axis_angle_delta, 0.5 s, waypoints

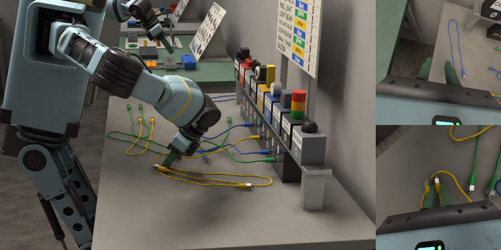R 310 -343 16, -50 22 -84, 40 92 0, 13. L 365 416 196, 56 1 -83, 2 -100 0, 33. Base. Camera 247 -1784 649, 8 94 -33, 100 -9 0

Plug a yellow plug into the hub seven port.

right position: 3.1 -1.4 2.5; gripper: 0.0
left position: 0.0 0.0 0.0
base: 0.0 0.0 0.0
